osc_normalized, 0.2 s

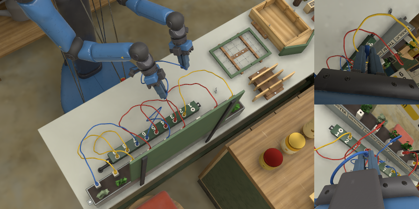R 549 78 225, 64 13 -75, 64 -64 43, 12. L 464 259 164, 55 -5 -83, 75 46 47, 12. Base. Camera 997 -348 1620, -28 25 -93, 56 83 6

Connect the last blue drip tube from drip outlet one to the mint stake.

[0.094, 0.131, 0.033, 0.080, 0.021, -0.055, 1.00, 0.146, -0.028, 0.041, -0.185, 0.008, 0.127, 1.00, 0.000, 0.000, 0.000]
